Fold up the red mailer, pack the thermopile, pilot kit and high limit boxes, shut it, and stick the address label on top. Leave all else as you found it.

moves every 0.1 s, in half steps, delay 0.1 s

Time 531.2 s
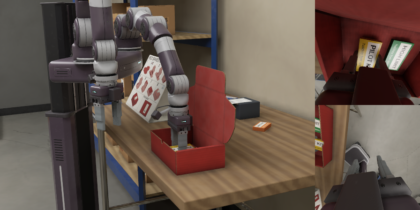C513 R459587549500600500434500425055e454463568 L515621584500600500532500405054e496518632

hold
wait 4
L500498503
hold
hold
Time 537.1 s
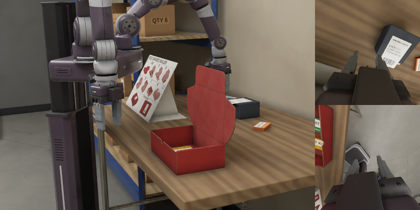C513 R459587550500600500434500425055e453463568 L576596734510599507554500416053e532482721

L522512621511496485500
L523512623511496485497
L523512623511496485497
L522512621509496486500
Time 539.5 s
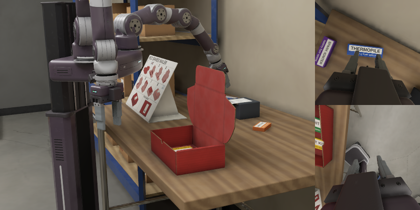C513 R459587550500600500434500425055e454463568 L589604804535590526561500420050e527510754

L519534521505494493500
L520546525506492492500
L516546521506494492500
L508538509
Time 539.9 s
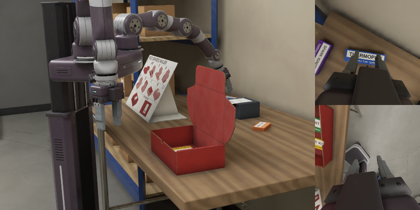C513 R459587550500600500434500425055e454463568 L593612808537587531564500423050e527521754

L500522503
L497508500
hold
hold
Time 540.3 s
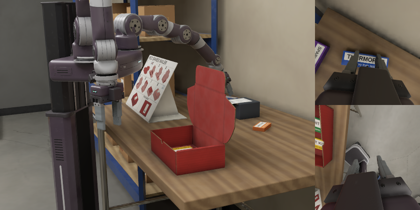C513 R459587550500600500434500425055e454463568 L594617809538587532564500423050e527529754

hold
L499502499
L499504499
L497504500
L497504500
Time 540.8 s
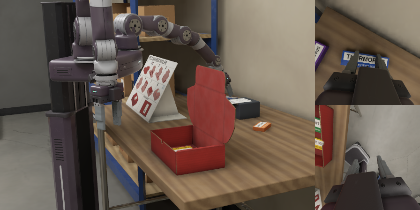C513 R459587550500600500434500425055e454463568 L594618809538587532564500423050e527530754

L497506500
L494508497499498501500
L484510488495494507500
L467510476491492511500
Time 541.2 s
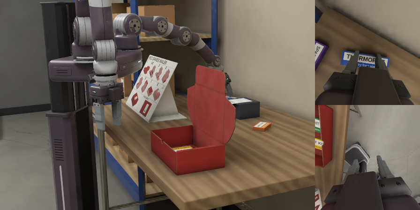C513 R459587550500600500434500425055e454463568 L593618808537587532566500425050e527530754

L456510467487490512500
L451508464485488514500
L451508464487486515500
L453506464487486515500
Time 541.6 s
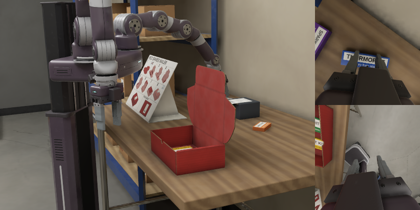C513 R459587550500600500434500425055e454463568 L586618803529592528571499430050e527523754

L455504465484488515500
L453502464484488515500
L452500465485488514500
L456498467487488512500
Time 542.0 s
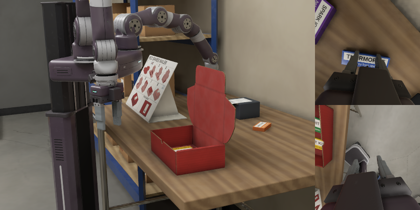C513 R459587550500600500434500425055e454463568 L576619795516597519578500437050e528515753

L460498471485488511500
L466498474487490509500
L478500485
L492498494
